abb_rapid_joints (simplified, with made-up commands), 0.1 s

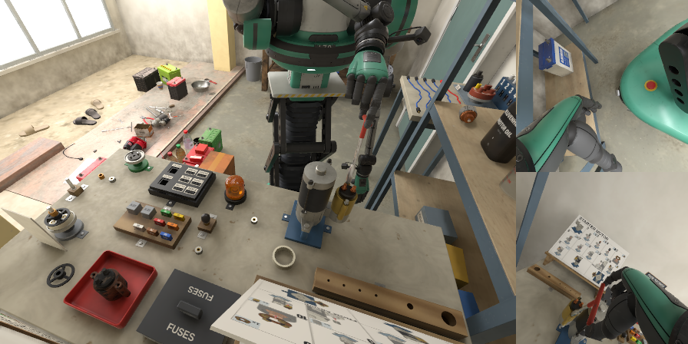R joints 126 12 -110 120 66 -94 127, 421 15 1171, 33 -7 -94, 88 -33 34, 54, tips 15 0 125, 15 94 125, 6 45 63, -10 43 56, -22 42 51. L joints -20 22 -22 50 23 -16 7, 52 312 489, -48 1 -88, -88 1 48, 96, tips 15 12 123, 21 -106 124, 4 -106 125, -13 -107 122, -28 -104 102. Torso joints 363. Base. Camera 863 -255 1447, -71 6 -70, 7 100 1
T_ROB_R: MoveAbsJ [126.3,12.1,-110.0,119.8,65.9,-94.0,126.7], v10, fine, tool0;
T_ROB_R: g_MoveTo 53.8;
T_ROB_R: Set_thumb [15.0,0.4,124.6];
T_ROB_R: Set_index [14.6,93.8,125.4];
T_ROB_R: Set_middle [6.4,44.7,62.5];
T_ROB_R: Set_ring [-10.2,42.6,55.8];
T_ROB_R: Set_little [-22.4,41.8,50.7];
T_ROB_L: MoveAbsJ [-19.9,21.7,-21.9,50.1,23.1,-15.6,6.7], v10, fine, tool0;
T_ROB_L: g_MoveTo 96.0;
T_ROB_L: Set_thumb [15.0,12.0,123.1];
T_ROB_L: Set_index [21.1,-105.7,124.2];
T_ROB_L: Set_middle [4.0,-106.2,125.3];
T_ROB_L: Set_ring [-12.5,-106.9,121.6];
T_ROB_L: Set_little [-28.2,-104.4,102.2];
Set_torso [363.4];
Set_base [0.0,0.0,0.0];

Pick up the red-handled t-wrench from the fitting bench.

T_ROB_R: MoveAbsJ [124.8,16.5,-108.5,116.0,69.0,-89.8,119.6], v200, fine, tool0;
T_ROB_R: g_MoveTo 38.6;
T_ROB_R: Set_thumb [15.9,32.6,122.6];
T_ROB_R: Set_index [16.9,64.4,124.5];
T_ROB_R: Set_middle [6.4,44.8,62.4];
T_ROB_R: Set_ring [-10.3,42.8,55.7];
T_ROB_R: Set_little [-22.1,41.8,50.6];
T_ROB_L: MoveAbsJ [-19.8,21.8,-22.0,50.1,23.2,-15.5,6.6], v10, fine, tool0;
